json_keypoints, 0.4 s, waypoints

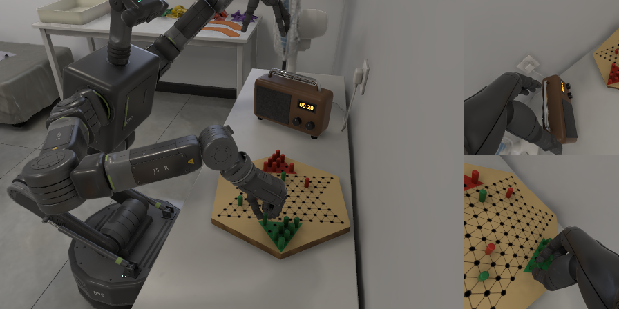R 634 -314 53, 0 0 -100, 94 34 0, 1, tips 15 35 124, 17 57 125, 7 45 63, -10 43 56, -22 42 51. L 512 137 330, 0 0 -100, -100 0 0, 96, tips 15 12 123, 21 -106 124, 4 -106 125, -13 -107 122, -28 -104 102. Base. Camera 734 -895 625, -24 78 -57, 96 29 0
{"right": {"points": [634.3, -313.5, 172.6, 624.1, -317.3, 52.7, 643.7, -310.2, 52.6], "thumb": [15.4, 34.7, 123.6], "index": [16.7, 56.5, 124.9], "middle": [6.7, 44.6, 62.9], "ring": [-10.1, 43.3, 55.7], "little": [-21.8, 41.6, 51.2]}, "left": {"points": [512.2, 137.1, 450.1, 453.9, 137.1, 330.3, 569.9, 137.2, 330.0], "thumb": [15.1, 12.0, 123.1], "index": [21.1, -105.6, 124.2], "middle": [4.0, -106.2, 125.3], "ring": [-12.5, -106.9, 121.5], "little": [-28.1, -104.4, 102.2]}, "base": [0.0, 0.0, 0.000]}

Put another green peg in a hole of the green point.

{"right": {"points": [633.9, -313.6, 169.1, 624.2, -317.2, 49.1, 643.0, -310.4, 49.1], "thumb": [18.4, 44.7, 120.6], "index": [18.0, 47.3, 121.6], "middle": [6.7, 44.6, 62.7], "ring": [-10.3, 43.7, 55.5], "little": [-21.1, 40.7, 51.9]}, "left": {"points": [512.5, 137.3, 450.0, 454.1, 137.2, 330.2, 570.1, 137.3, 329.9]}, "base": [-0.2, 0.0, 0.000]}
